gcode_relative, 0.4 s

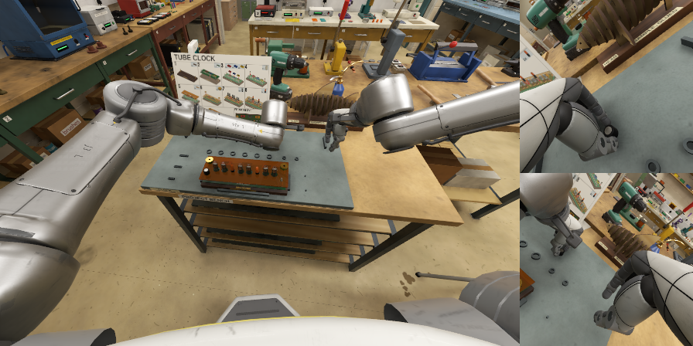R 567 -263 160, 0 0 -100, 100 -1 0, 12, tips 15 31 134, 16 70 135, 7 47 80, -11 44 72. L 717 -120 36, 0 0 -100, -98 18 0, 9, tips 16 -33 134, 16 -69 136, 7 -47 80, -11 -43 71. Base. Head -4 50. Camera 133 -8 550, 64 -4 -77, -7 -100 0

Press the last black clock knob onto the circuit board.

T1 G91 G1 X0.0 Y0.0 Z0.0 A0.0 B0.0 C0.0 S11.4
T2 G91 G1 X0.0 Y0.0 Z0.0 A0.0 B0.0 C0.0 S0.0
T2 M100 (thumb) 0.7 -5.5 -0.8
T2 M100 (index) 1.1 6.0 -1.6
T2 M100 (ring) 0.0 0.0 -1.1
